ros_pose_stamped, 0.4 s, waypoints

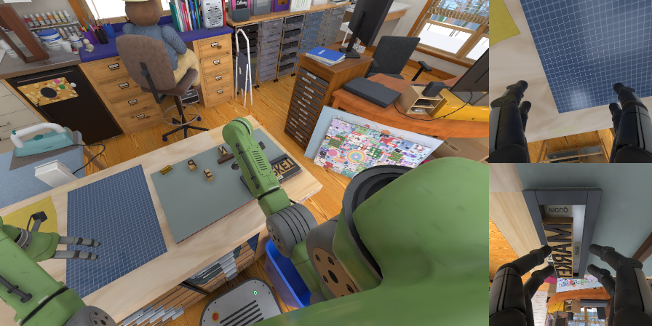R 485 -300 80, -1 -40 -91, 99 11 -6, 56, tips 18 -36 146, 18 36 147, -18 35 146, -18 -35 146. L 435 385 95, 2 1 -100, -18 -98 -1, 126, tips 18 74 147, 18 -74 147, -18 -74 147, -18 74 147. Base. Head -26 51. Camera 99 -32 690, 56 -27 -78, -44 -90 0
right_pose: {position: {x: 0.4845, y: -0.2995, z: 0.0803}, orientation: {x: 0.649, y: 0.732, z: -0.159, w: 0.132}}
right_gripper: {position: 0.0560}
right_thumb: {thumb_x: 0.0181, thumb_y: -0.0359, thumb_z: 0.1463}
right_index: {index_x: 0.0184, index_y: 0.0361, index_z: 0.1466}
right_middle: {middle_x: -0.0184, middle_y: 0.0352, middle_z: 0.1463}
right_ring: {ring_x: -0.0184, ring_y: -0.0351, ring_z: 0.1461}
left_pose: {position: {x: 0.4348, y: 0.3850, z: 0.0953}, orientation: {x: -0.996, y: 0.089, z: -0.008, w: 0.004}}
left_gripper: {position: 0.1261}
left_thumb: {thumb_x: 0.0184, thumb_y: 0.0740, thumb_z: 0.1466}
left_index: {index_x: 0.0184, index_y: -0.0741, index_z: 0.1465}
left_middle: {middle_x: -0.0184, middle_y: -0.0741, middle_z: 0.1465}
left_ring: {ring_x: -0.0184, ring_y: 0.0741, ring_z: 0.1465}
base: {forward: 0.0000, left: 0.0000, turn_left: 0.000}
head: {pan: -0.451, tilt: 0.896}

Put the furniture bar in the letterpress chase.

right_pose: {position: {x: 0.5829, y: -0.3271, z: 0.0842}, orientation: {x: 0.664, y: 0.742, z: -0.071, w: 0.057}}
right_gripper: {position: 0.0559}
right_thumb: {thumb_x: 0.0181, thumb_y: -0.0367, thumb_z: 0.1463}
right_index: {index_x: 0.0184, index_y: 0.0364, index_z: 0.1464}
right_middle: {middle_x: -0.0184, middle_y: 0.0352, middle_z: 0.1461}
right_ring: {ring_x: -0.0184, ring_y: -0.0355, ring_z: 0.1461}
left_pose: {position: {x: 0.4359, y: 0.3849, z: 0.0949}, orientation: {x: -0.996, y: 0.089, z: -0.007, w: 0.004}}
